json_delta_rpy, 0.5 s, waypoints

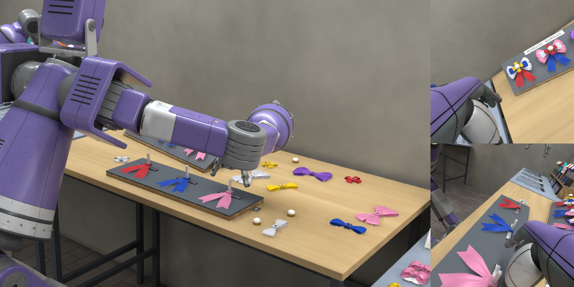R 422 -281 70, -22 0 -98, 0 100 0, 71, tips 16 -12 123, 15 105 124, 6 43 74, -10 40 66. L 388 381 249, 0 0 -100, -100 0 0, 96, tips 15 12 123, 21 -106 124, 4 -106 125, -13 -107 122. Base. Camera -835 -1191 690, 75 58 -32, 62 -79 3

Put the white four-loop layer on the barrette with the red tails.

{"right": {"position": {"x": 17.6, "y": 5.0, "z": -1.6}, "rotation": {"roll": -0.2, "pitch": -1.2, "yaw": -0.6}, "grip": 0.50, "thumb": {"thumb_x": -0.3, "thumb_y": 15.5, "thumb_z": 1.0}, "index": {"index_x": -0.4, "index_y": -17.7, "index_z": 1.7}, "middle": {"middle_x": 0.0, "middle_y": 0.0, "middle_z": 0.1}, "ring": {"ring_x": 0.0, "ring_y": 0.8, "ring_z": -0.6}}, "left": {"position": {"x": -0.1, "y": 0.0, "z": 0.0}}}
